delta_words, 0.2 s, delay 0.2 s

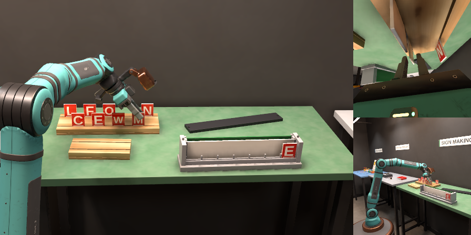R -109 756 1603, 63 78 6, -8 0 100, 24. Base. Camera 826, 1 43 90, 100 -3 0

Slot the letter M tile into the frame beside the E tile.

R right 0 tipaway 0 close 24 B500500500
